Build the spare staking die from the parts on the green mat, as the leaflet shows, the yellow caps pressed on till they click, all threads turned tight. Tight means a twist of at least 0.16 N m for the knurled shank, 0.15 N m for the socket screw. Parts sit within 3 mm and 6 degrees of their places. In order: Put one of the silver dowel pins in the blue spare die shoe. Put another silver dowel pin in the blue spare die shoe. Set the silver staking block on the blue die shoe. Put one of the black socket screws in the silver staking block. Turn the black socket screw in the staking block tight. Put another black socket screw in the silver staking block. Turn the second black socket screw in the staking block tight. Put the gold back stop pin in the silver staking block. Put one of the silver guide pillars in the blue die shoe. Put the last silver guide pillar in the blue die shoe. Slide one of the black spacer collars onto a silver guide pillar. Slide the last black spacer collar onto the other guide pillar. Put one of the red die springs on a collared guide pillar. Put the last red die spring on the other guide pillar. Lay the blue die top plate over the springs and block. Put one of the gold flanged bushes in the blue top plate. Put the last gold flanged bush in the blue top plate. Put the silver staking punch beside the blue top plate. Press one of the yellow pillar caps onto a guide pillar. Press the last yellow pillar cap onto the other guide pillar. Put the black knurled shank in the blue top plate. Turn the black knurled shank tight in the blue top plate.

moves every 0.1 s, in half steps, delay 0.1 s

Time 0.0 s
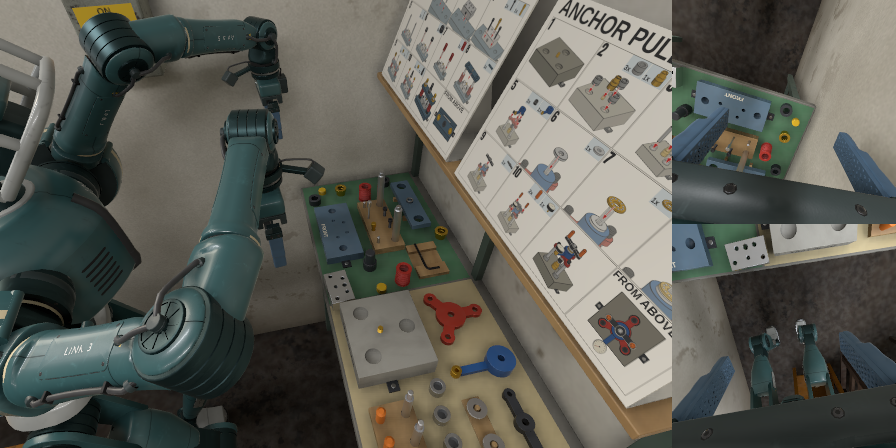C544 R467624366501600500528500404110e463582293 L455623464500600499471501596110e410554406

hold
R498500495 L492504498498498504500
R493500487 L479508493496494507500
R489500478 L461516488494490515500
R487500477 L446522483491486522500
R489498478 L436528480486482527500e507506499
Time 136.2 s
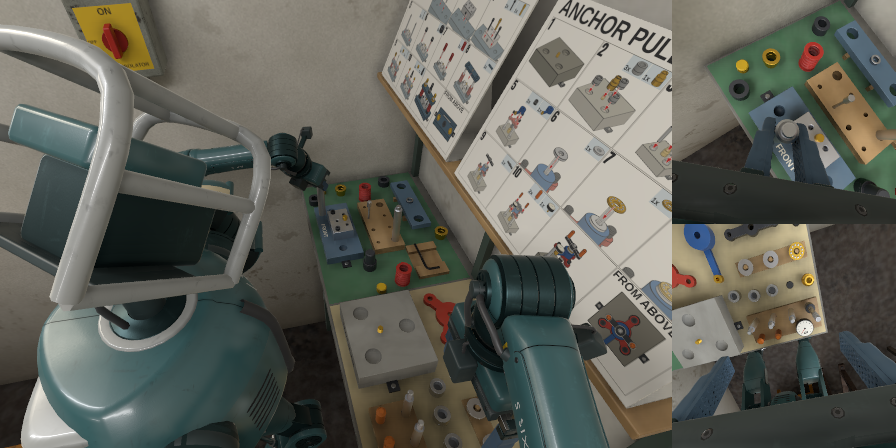C544 R536624296501600500515500401110e525582223 L483662451532582548583499445019e392626422

L500506500
hold
hold
L515498519
L527498538
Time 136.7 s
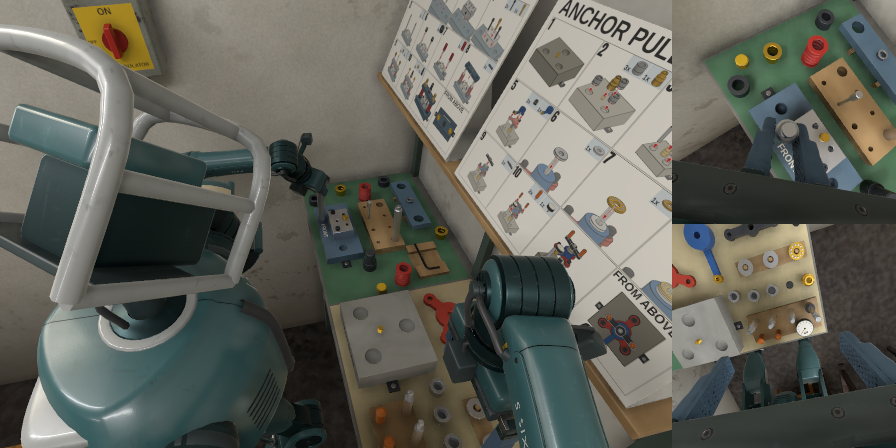C544 R536624296501600500515500401110e525582223 L483665451532582547583499445019e391626421

L529498541
L524498532
L517498523
L513498516
L507500510
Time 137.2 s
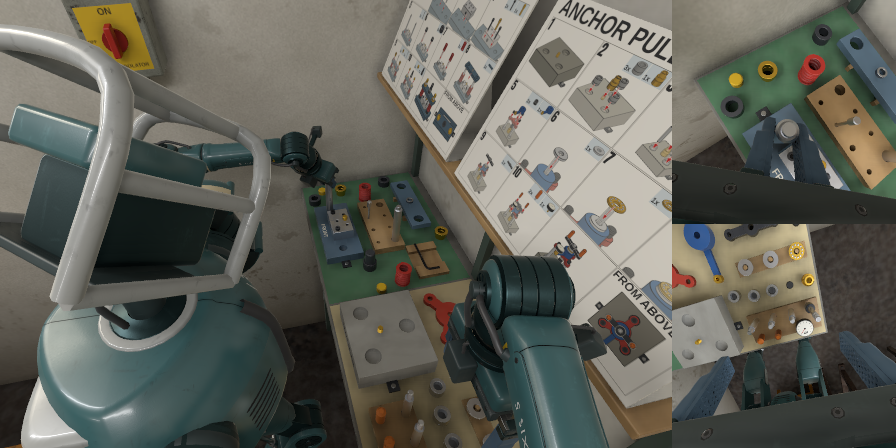C544 R536624296501600500515500401110e525582223 L489665459532582547583499445019e397624427

L502502504e503504501
L498506501e502506499
L500514500e502506499
L499522498
L499524498
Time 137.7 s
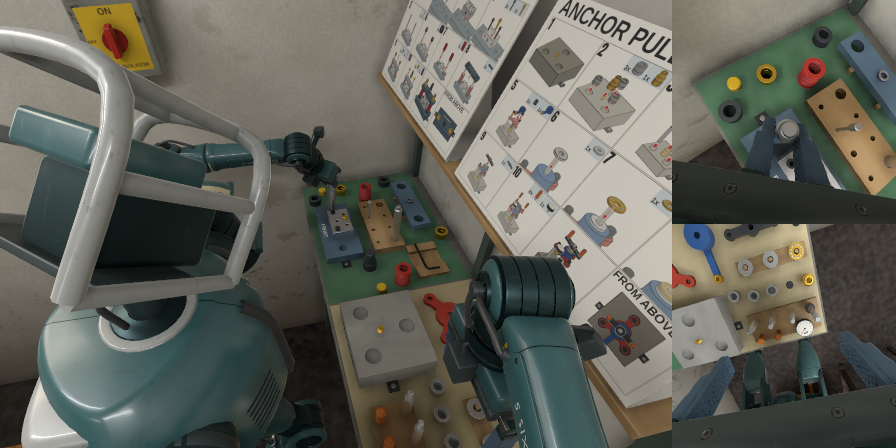C544 R536624296501600500515500401110e525582223 L490667461532582547583499445019e398624427

L499522498
L499516498
L499508498
hold
hold
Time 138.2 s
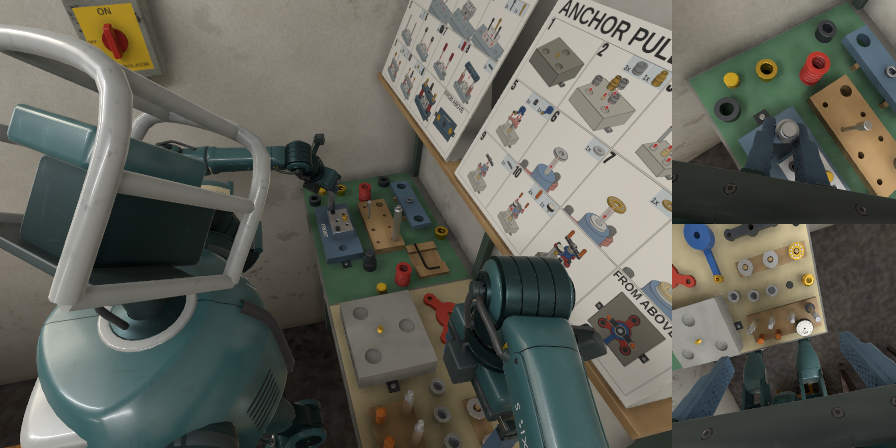C544 R536624296501600500515500401110e525582223 L490671461532581548583499445019e398624427

L500500500500500500500
hold
hold
hold
L500498500
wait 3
L500498500500500500510
L500500500500500500509
hold
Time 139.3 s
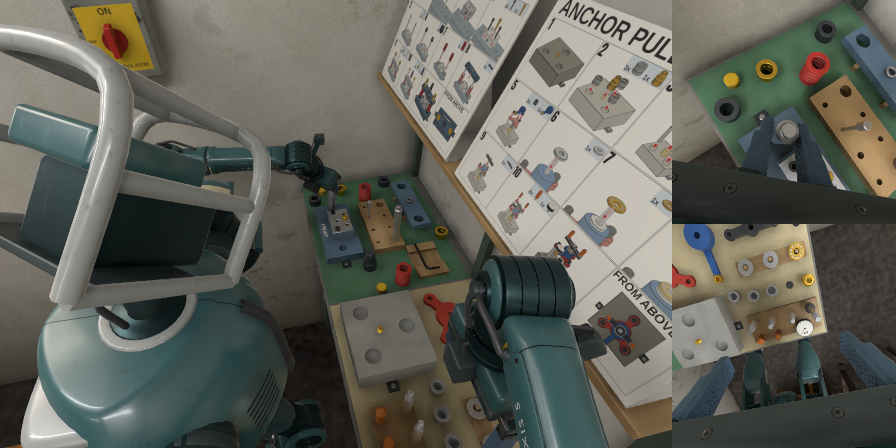C544 R536624296501600500515500401110e525582223 L490671461533581548583499445027e398624427

hold
hold
L497496495
L492488489499500503500
L489476483
L487466480
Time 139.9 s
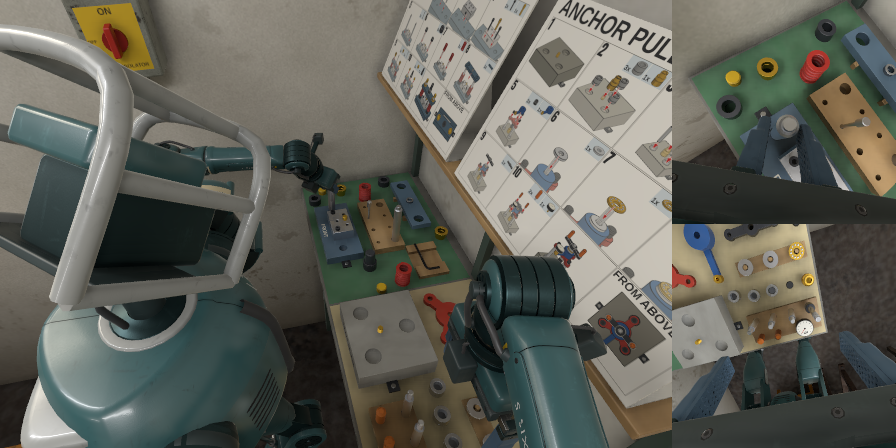C544 R536624296501600500515500401110e525582223 L489669459532582548583500445028e397624427

L490462473
L495462466500500500504
L524476456
L560500443e564488543
L584520437
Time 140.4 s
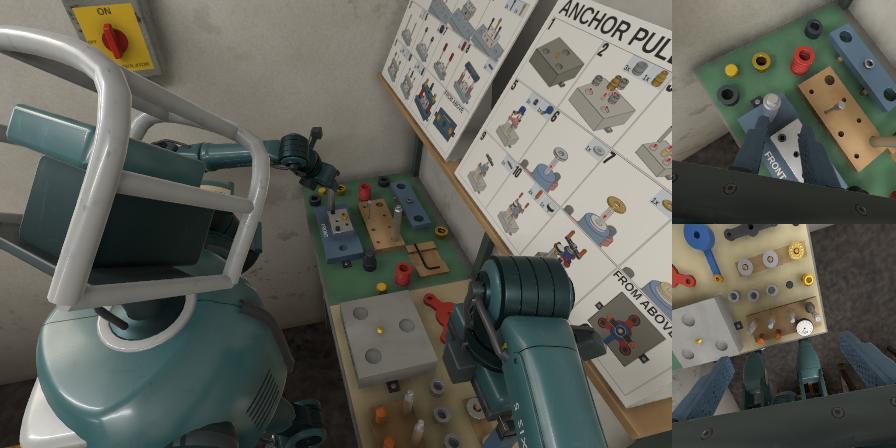C544 R536624296501600500515500401110e525582223 L491661450532582548583500445032e398623427

L591524438
L590526436
L590526436
L587524438
L584522441
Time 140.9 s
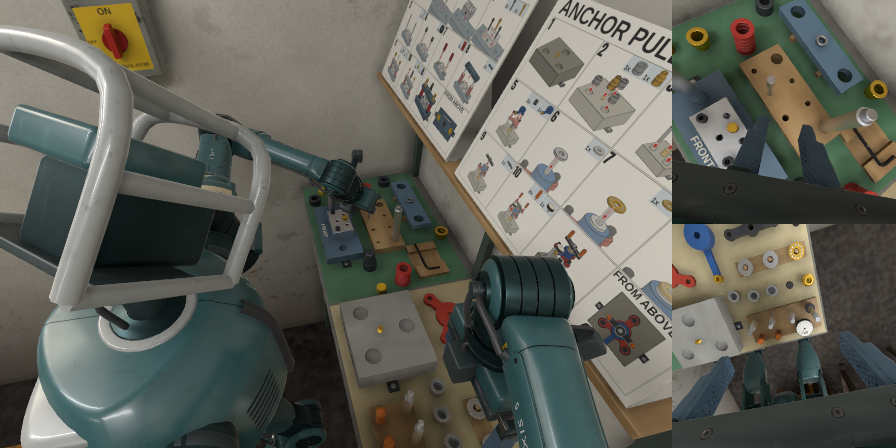C544 R536624296501600500515500401110e525582223 L515668434531582548583500445032e428614440

L568518450
L550514462e576482493
L527508479e544486493
hold
L502500499
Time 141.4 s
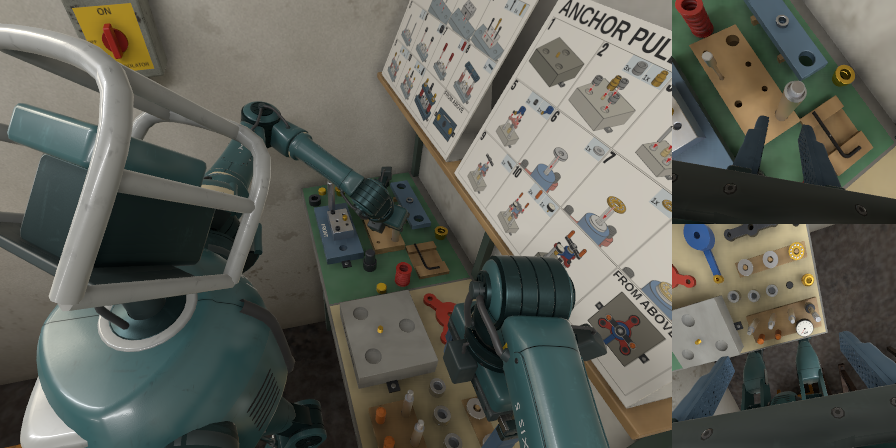C544 R536624296501600500515500401110e525582223 L529672424531582548584500445032e453608440

hold
hold
L504500507
L508498514
L514498522
L519500526
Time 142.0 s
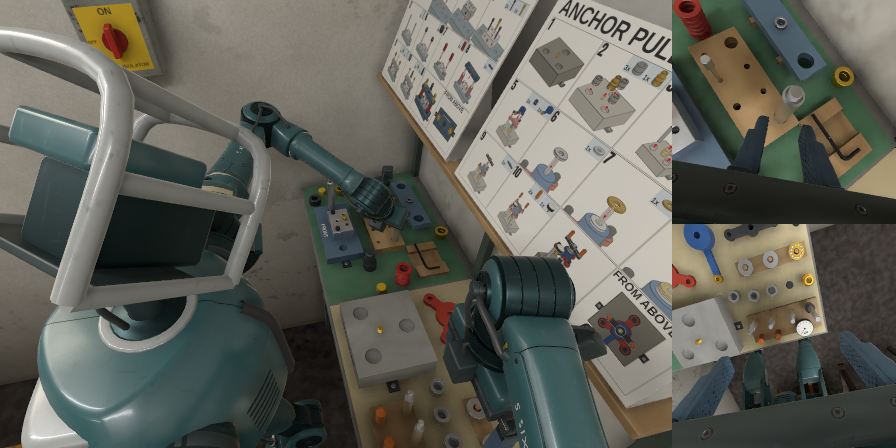C544 R536624296501600500515500401110e525582223 L530671425532582548583500445032e453608440

L518500525
L514500522499500498477
L509500513
L504500507500500500500
hold
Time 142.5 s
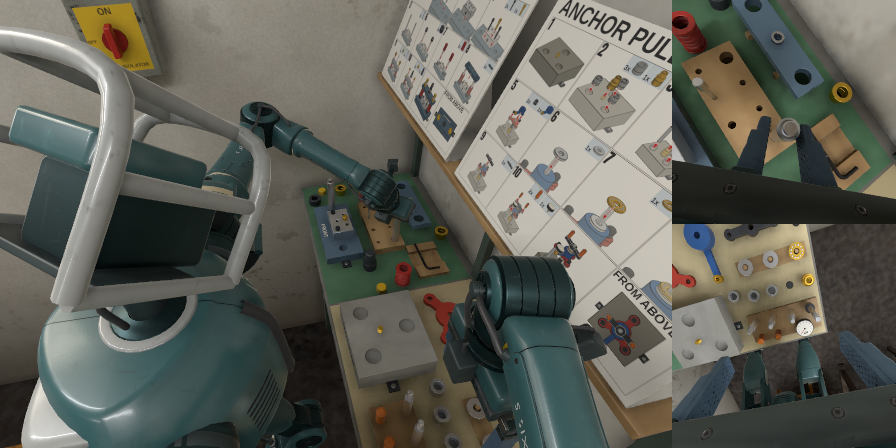C544 R536624296501600500515500401110e525583223 L533671431532582547583499445024e453608440

hold
L500494500
L500484500
L502470499
L499462498
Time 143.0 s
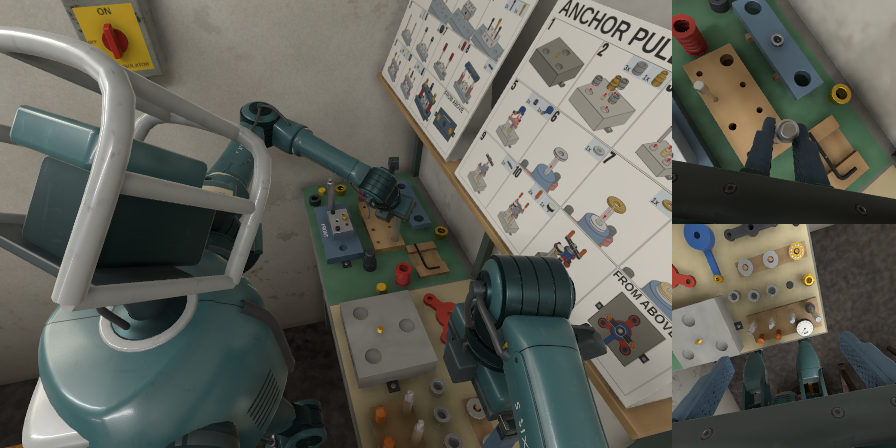C544 R537624296501600500515500401110e525583223 L534670432532582547583500445019e452608440

L495460498500504500500
L490464498500510500500
L472470499500524500500
L448476496500544500500
L433476493499558498500
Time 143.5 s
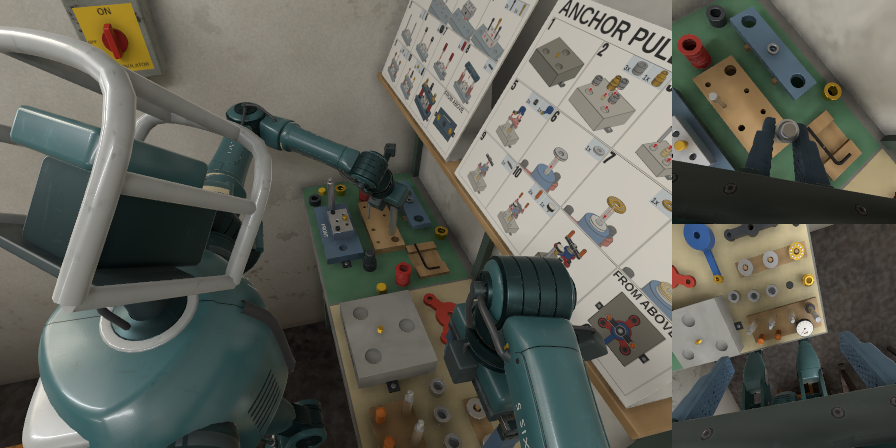C544 R537624296500600500515500401110e525583223 L529661431537582543575500434019e445609441

L427476491499564498500
L427476491502564499500
L425478490502564499500e376558451
L425478490500564500500e394552446
L424476489500564500500e413544444
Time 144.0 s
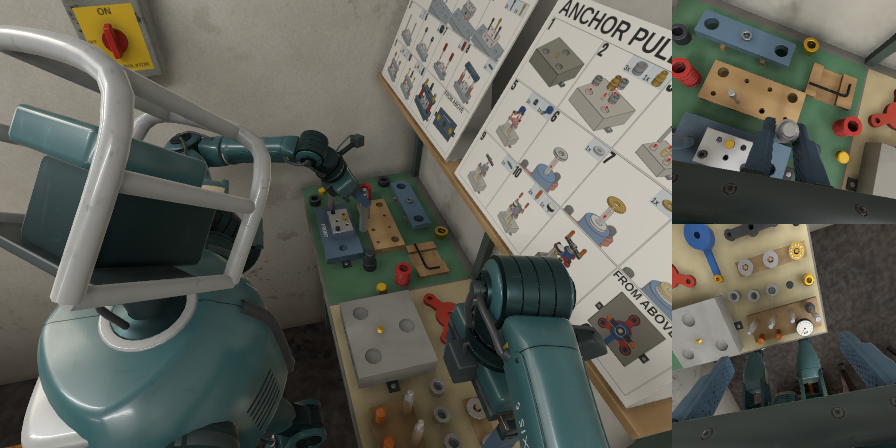C544 R536624296500600500515500401110e525582223 L510655428555582515527499404019e410622434

L424482489500564500500e429536447
L424488489500564500500e442530451
L433514493500554500500e456530456
L452546494500538500500
L473562496500522500500
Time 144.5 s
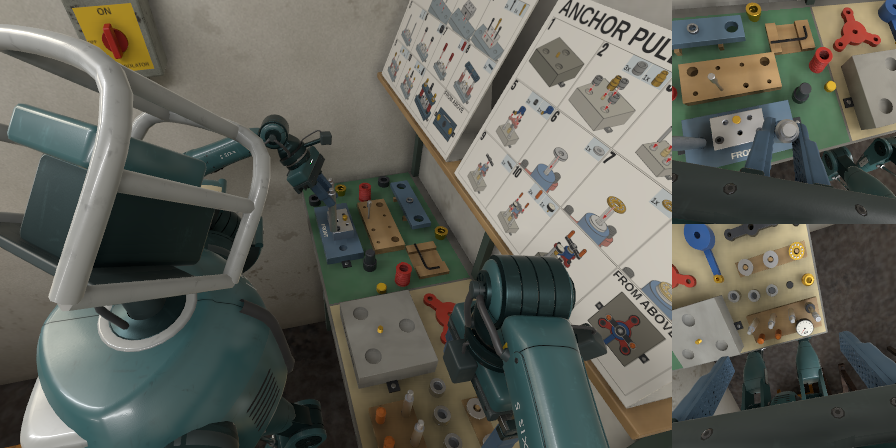C544 R536624296501600500515500401110e525582223 L492653426556582488478500402019e392632420

L487552498
L496532500
hold
hold
hold
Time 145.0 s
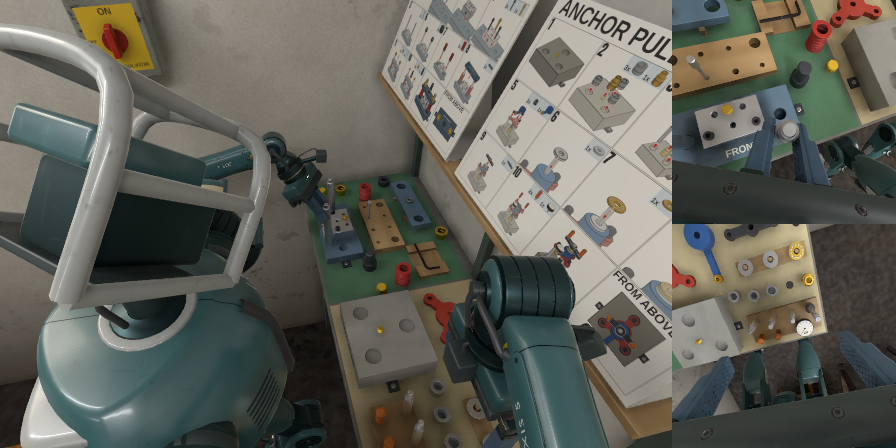C544 R536624296501600500515500401110e525582223 L489664425555582482469500405019e388634416

L504498498
L525498491e519500519
L543500484500502500500e534494534
L544500485e536492533
L533500489
L519498492
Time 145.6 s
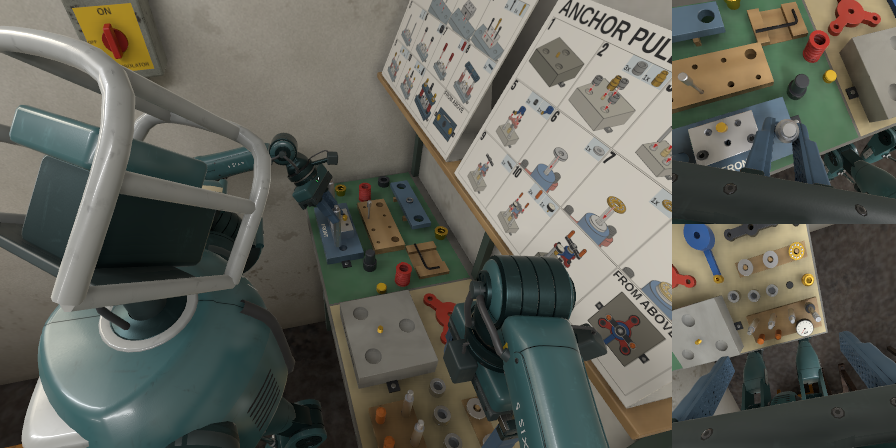C544 R537624296501600500515500401110e525582223 L496665423554582482468500405019e393633421

L507500496
L502508499
L500516500
L500522500
L500524500
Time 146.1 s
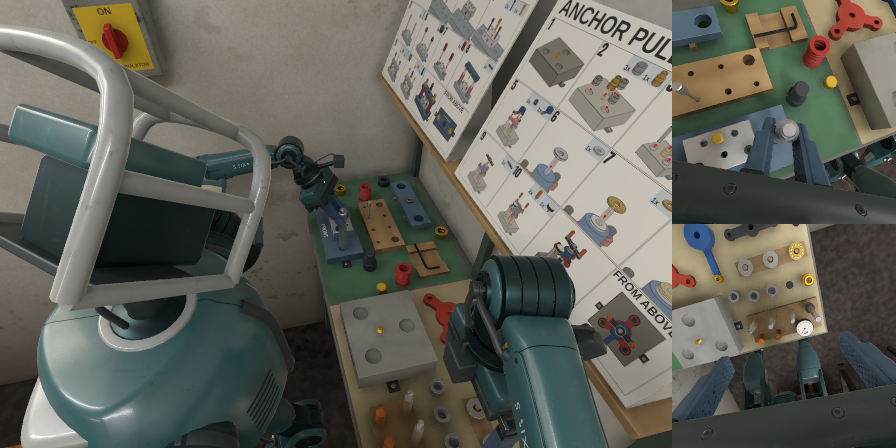C544 R536624296501600500515500401110e525582223 L498667422555582482468500405019e395632423

L500522500
L500514500e498508496
L500506500
hold
L500504500
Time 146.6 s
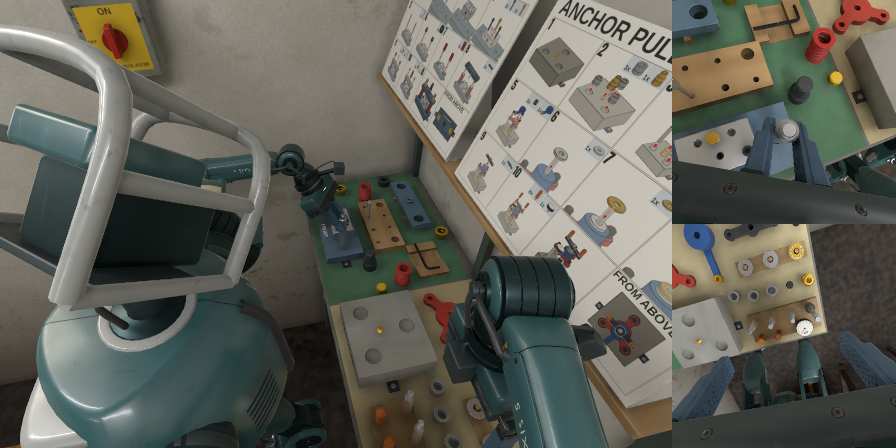C544 R536624296501600500515500401110e525582223 L499671422555582482468500405019e395632422

hold
L500498500
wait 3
L500500500500500500510
L500500500500500500509
hold
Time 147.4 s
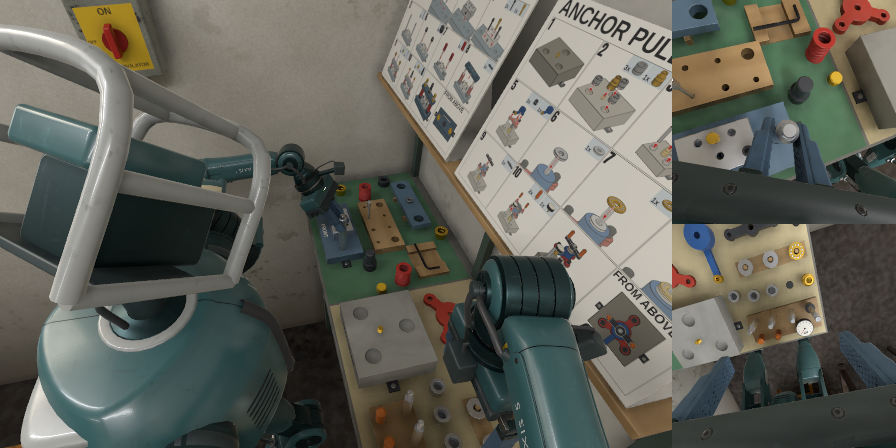C544 R536624296501600500515500401110e525582223 L499671422555582482468500405025e395632422

hold
hold
L500488500
L500472500
L502444499
L503422501500498500521e516496512
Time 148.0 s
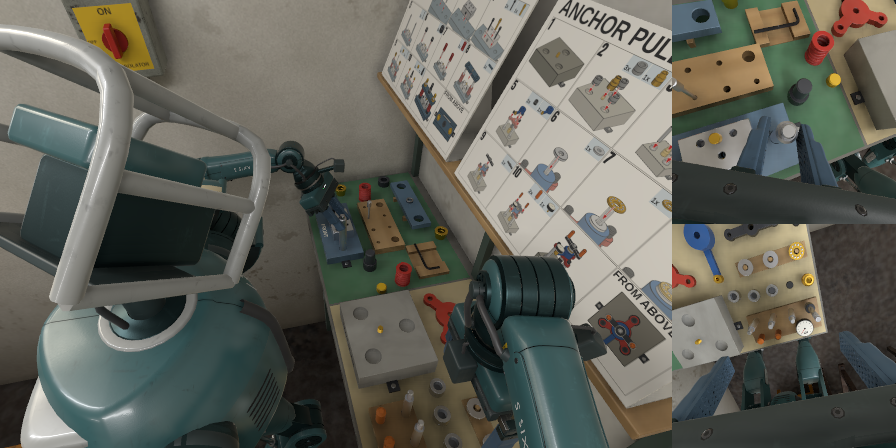C544 R536624296501600500515500401110e525582223 L499668422555582482468500405028e395632423

L512434523499484503500e521494518
L526466552499466503500e525488521
L536504576499452503500e527484522
L543530588502442504500e531482524
L543542593502438504500
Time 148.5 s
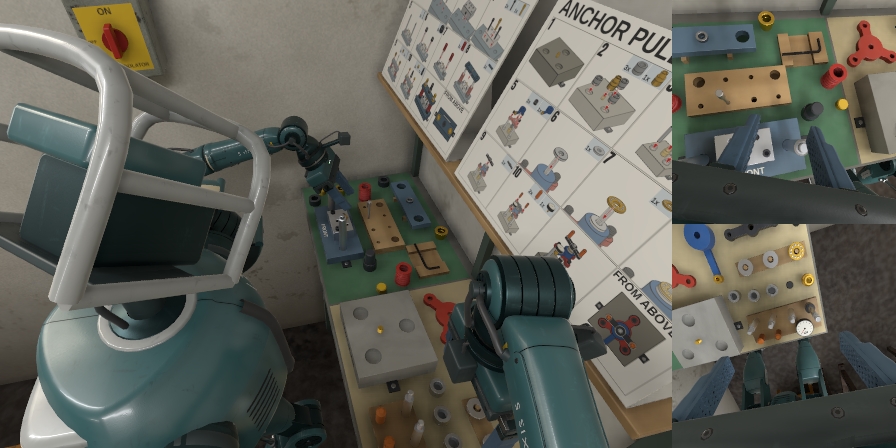C544 R536624296501600500515500401110e525582223 L503657432556583493489499401049e400629427

L541544594501438502500
L539544595501438502500
L539544595501436502500
L541544594499436503500
L538544593499438503500
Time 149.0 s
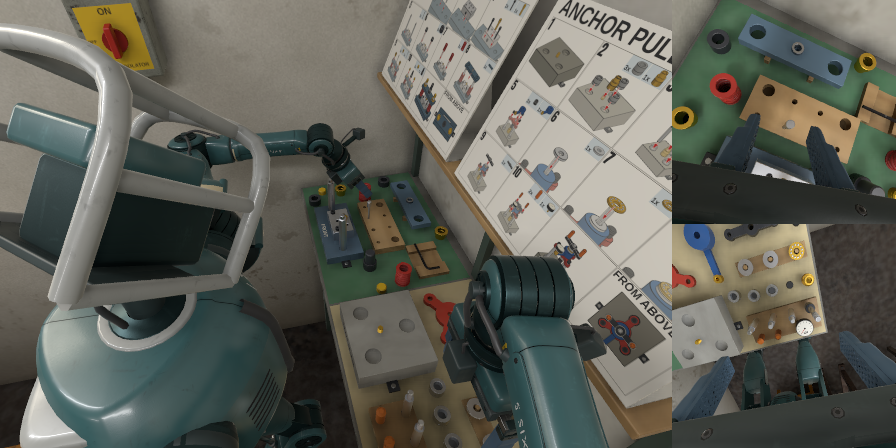C544 R536624296501600500515500401110e525582223 L514668456549584524544499410049e413621435

L538544593502438504500
L537544591501436502500
L536544589498436501500
L535544588498438501500
L535542583498440501500e629494490
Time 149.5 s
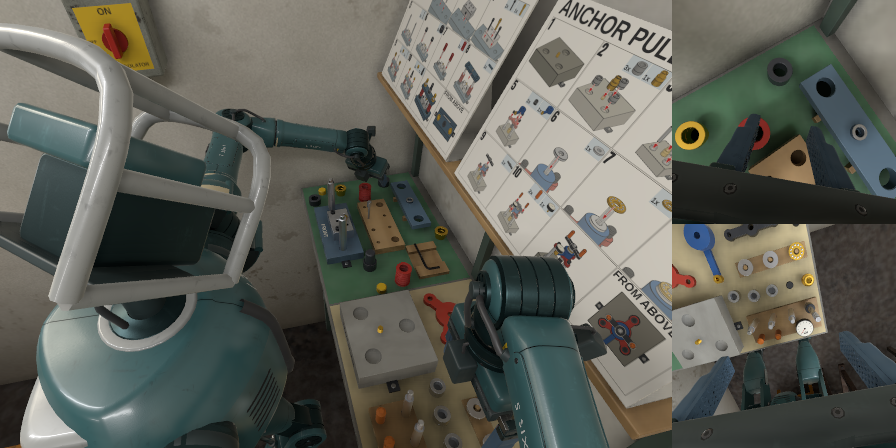C544 R536624296501600500515500401110e525582223 L524679481526586544586500449049e439611441

L532540576499444503500
L526532561498456501500
L518522542500470500500
L508512523502484499500
hold
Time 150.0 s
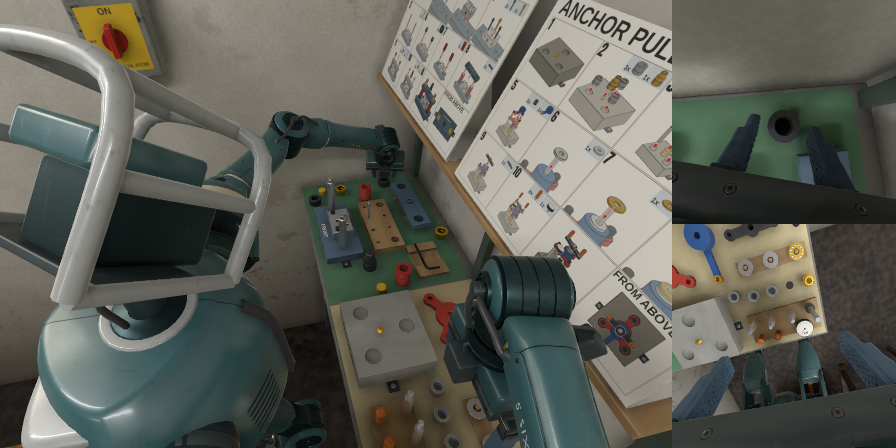C544 R537624296501600500515500401110e525582223 L531688499504587549600500491049e469614436

hold
L500500500500500500500
hold
L500502500
L500512500
L500524500498500501500
L500528500
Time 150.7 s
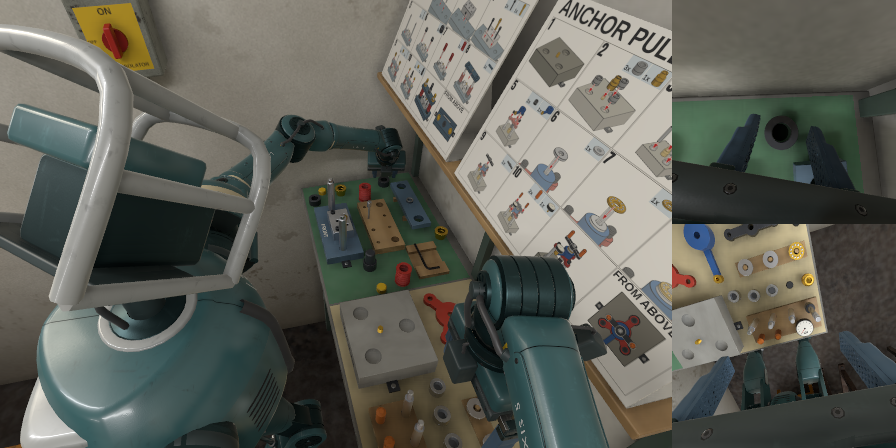C544 R536624296501600500515500401110e525582223 L532689500503587550600500494049e471615435

L500528500
L498518501
L500508500
hold
L500500500500500500476
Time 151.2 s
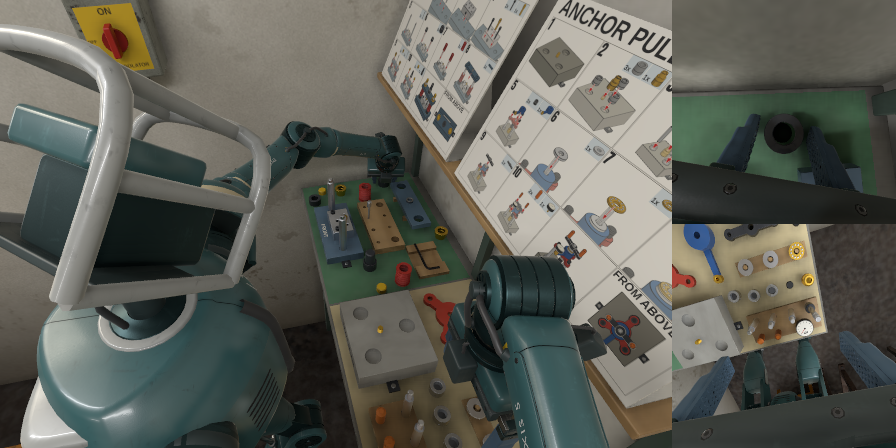C544 R536624296501600500515500401110e525582223 L532695500503587549600500494049e473618434

hold
hold
hold
L500498500
L500486500
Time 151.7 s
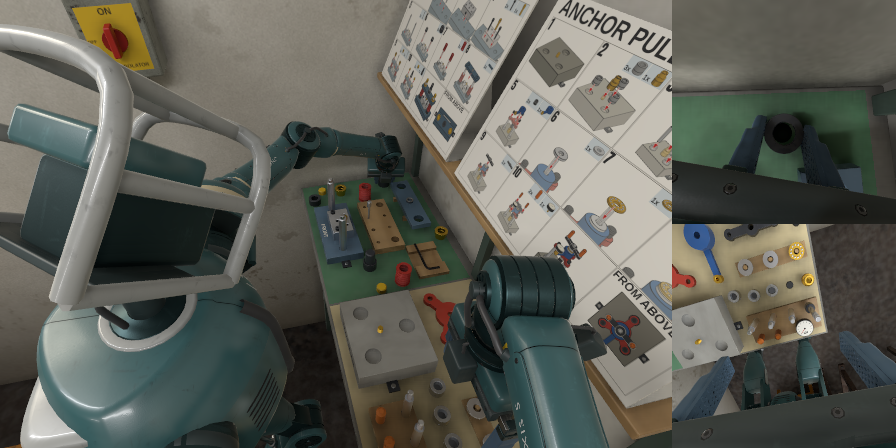C544 R536624296501600500515500401110e525582223 L532695500503587549600500494037e473618434

L499468498
L487450484500498500500
L468438465500494500500
L453436450500490500500
L443438440500488500500
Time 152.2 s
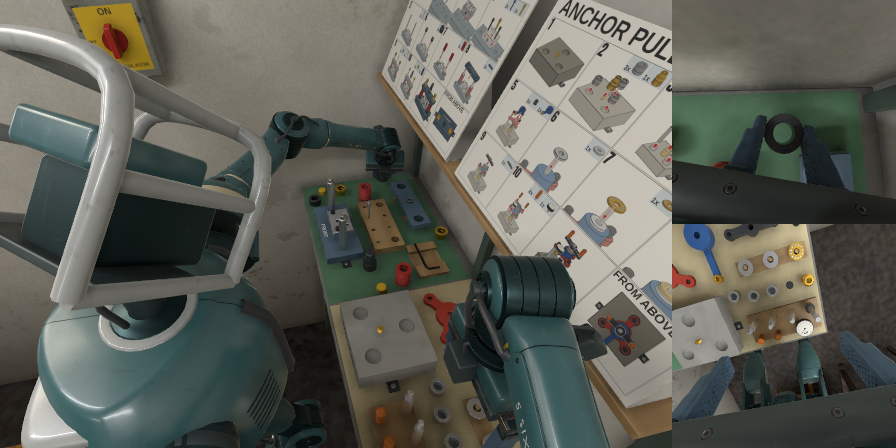C544 R537624296500600500515500401110e525582223 L529686496502587549600500495037e465612438

L441442436500488500500
L440442435500490500500
L440442435499490503500
L439442433499488503500
L442442434498488501500
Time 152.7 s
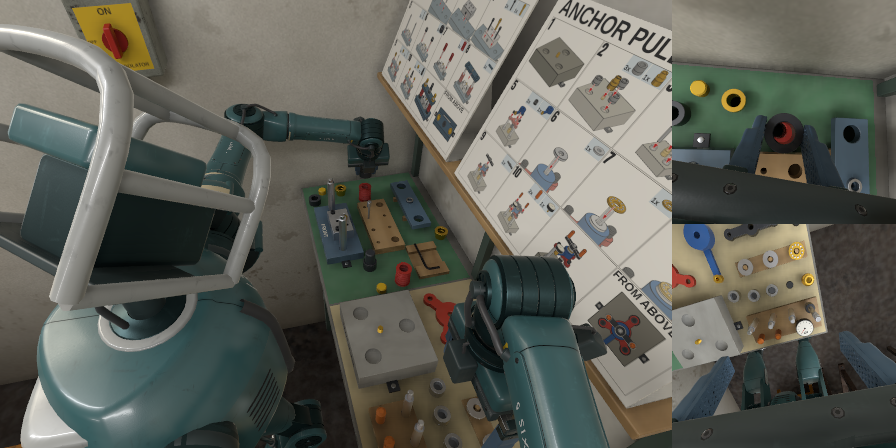C544 R536624296500600500515500401110e525582223 L513670479498587550600500505036e442610441

L440442435500488500500
L440444435501488502500
L440444435499488503500
L444460437499488503500
L449482443498490501500
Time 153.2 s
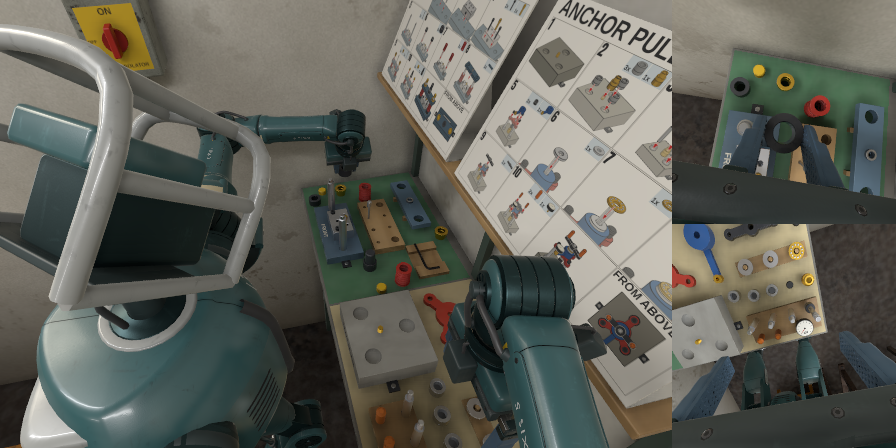C544 R536624296500600500515500401110e525582223 L498655462493587549599500515036e428614440

L467508463498494501500
L485526485e491512496
L496526497
L502510499500500500500
L499502498
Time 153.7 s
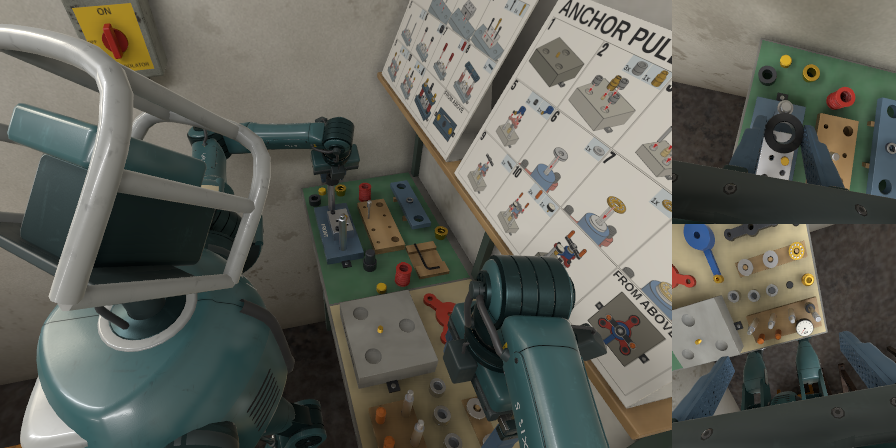C544 R536624296501600500515500401110e525582223 L491656454490587548598500520036e423617439

hold
hold
hold
L497498520
L494500535
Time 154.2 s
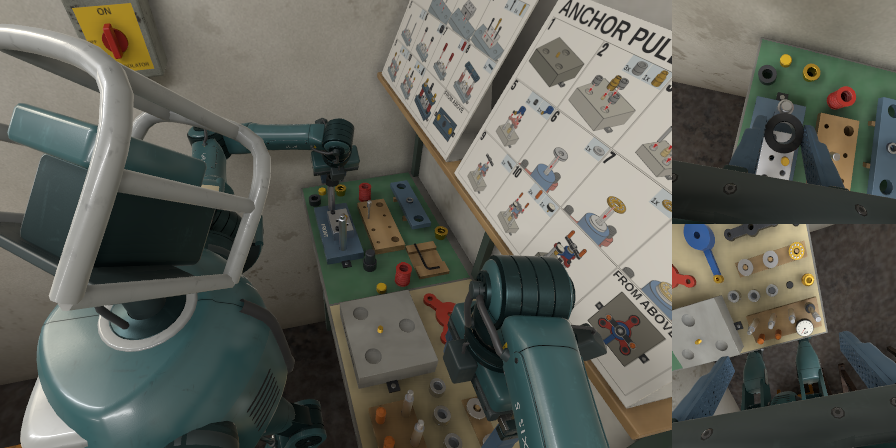C544 R536624296501600500515500401110e525582223 L491657454490587549598500519036e423617439

L492502536
L495502525
L497502515
L499504507
L499510503
